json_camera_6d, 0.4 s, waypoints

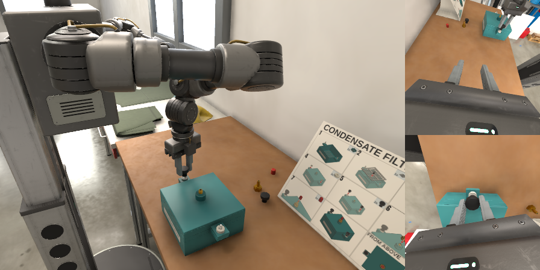R -60 113 857, 0 88 48, 74 -32 59, 30. L -62 -178 1189, 34 84 -43, -92 19 -35, 40. Base. Camera 1454, 0 -88 -48
{"right": {"position": [-0.060, 0.113, 0.857], "rotation": [-0.668, -0.355, 0.654, 0.744, -0.320, 0.586], "gripper": 0.030}, "left": {"position": [-0.062, -0.178, 1.189], "rotation": [0.216, -0.510, -0.833, -0.917, 0.188, -0.352], "gripper": 0.040}, "base": [0.000, 0.000, 0.000]}

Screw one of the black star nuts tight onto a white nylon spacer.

{"right": {"position": [-0.060, 0.116, 0.859], "rotation": [-0.278, -0.460, 0.843, 0.960, -0.139, 0.241], "gripper": 0.024}, "left": {"position": [-0.062, -0.178, 1.189], "rotation": [0.216, -0.510, -0.833, -0.917, 0.187, -0.353], "gripper": 0.040}, "base": [0.000, 0.000, 0.000]}
